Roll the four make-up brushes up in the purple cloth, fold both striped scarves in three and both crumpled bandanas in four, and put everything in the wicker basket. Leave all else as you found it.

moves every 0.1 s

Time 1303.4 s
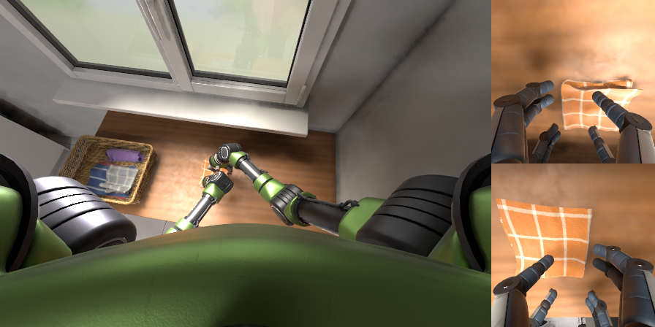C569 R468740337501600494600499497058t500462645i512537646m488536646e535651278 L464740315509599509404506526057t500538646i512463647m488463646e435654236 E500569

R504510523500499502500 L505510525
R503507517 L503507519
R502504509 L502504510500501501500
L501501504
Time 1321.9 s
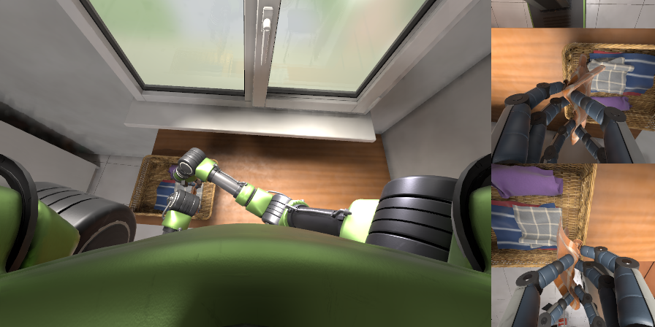C568 R443707309510599494599491509002t500493642i512519644m488505649e529651269 L443707288514598513402512515003t500504644i512478645m488491650e429636197 E500569

B506562493
B506561493
B506560493
B506558493
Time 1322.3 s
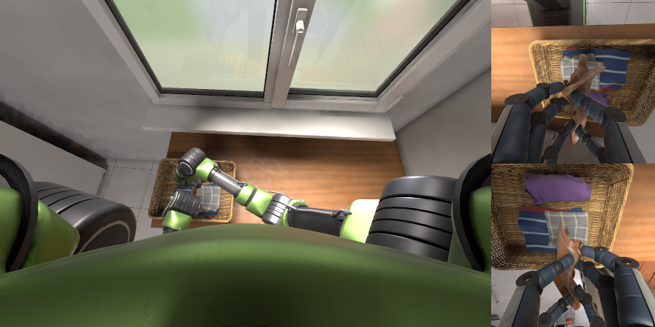C568 R443707309510599494599491509002t500493642i512519644m488505649e529651269 L443707288514598513402512515003t500504644i512478645m488491650e429636197 E500569

B505555493
B505553493
B505550494
B504546494
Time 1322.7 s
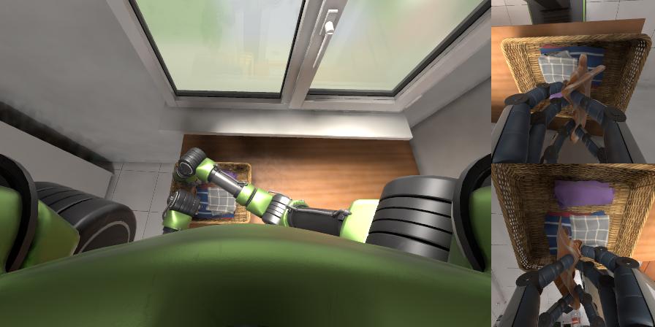C568 R443707309510599494599491509002t500493642i512519644m488505649e530651269 L443707288515598513402512515003t500504644i512478645m488491650e429636197 E500569

B504543495
B504539495
B503535496
B502531496
